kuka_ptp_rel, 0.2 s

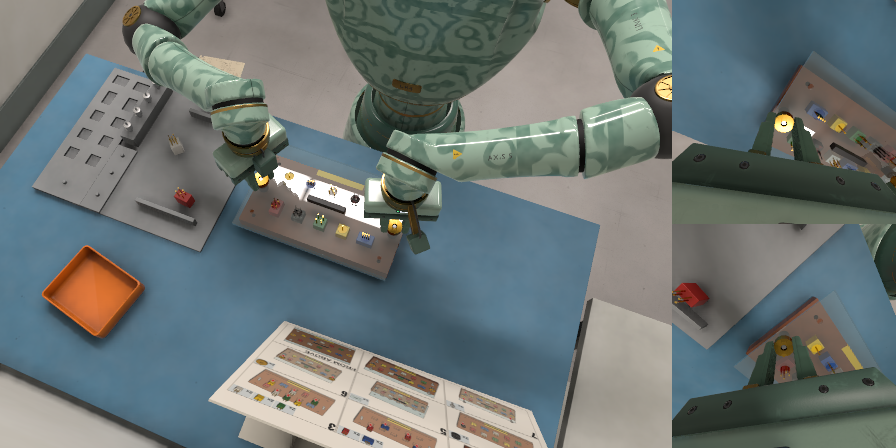R joints 70 40 -57 114 127 -141 -122, 461 -188 895, 0 0 -100, -87 49 0, 24. L joints 115 19 -113 101 124 -83 116, 475 60 896, 1 0 -100, 26 -97 0, 24. Torso joints 257. Base. Camera 811 73 1671, -37 -13 -92, -31 95 -1

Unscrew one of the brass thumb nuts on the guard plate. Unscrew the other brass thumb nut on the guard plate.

R: PTP_REL {A1 -0.07, A2 -0.02, A3 0.22, A4 0.12, A5 0.26, A6 -0.27, A7 -7.21}
R: GRIP(0.0)
L: PTP_REL {A1 0.98, A2 -0.40, A3 -1.18, A4 -0.06, A5 0.62, A6 1.21, A7 6.89}
L: GRIP(0.0)
